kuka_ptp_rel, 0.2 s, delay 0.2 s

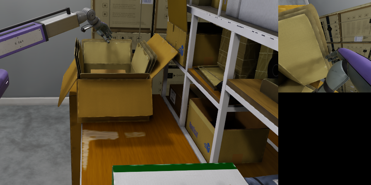R joints -37 103 194 4 -54 -65, 701 484 337, 63 -12 -76, 9 99 -9, 93, tips 15 -10 122, 21 104 119, 4 105 123, -13 106 119, -28 102 98. Torso joints 711. Camera 558 -1473 766, 17 91 -37, 99 -16 6

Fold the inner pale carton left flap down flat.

PTP_REL {A1 0.36, A2 -0.22, A3 -3.6, A4 0.35, A5 0.19, A6 -0.46}
